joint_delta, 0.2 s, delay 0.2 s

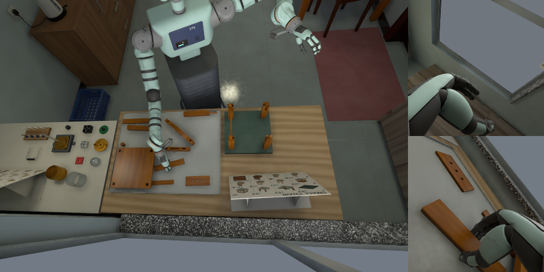R joints 38 14 19 58 28 -66 8, 614 -359 796, 1 0 -100, 100 -8 1, 31, tips 13 15 104, 18 58 105, 3 59 105. L joints 54 107 -35 119 56 -63 86, 521 436 1275, 61 28 -74, -74 -13 -66, 51, tips 12 -7 104, 18 -71 105, 3 -71 105. Torso joints 294. Base. Camera 1023 -120 2007, -39 2 -92, 32 94 -12

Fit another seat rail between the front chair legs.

R507497498493493500506485t501513497i500492498m500496498 L500499500499500500499500i500501500m500500500 B500500500
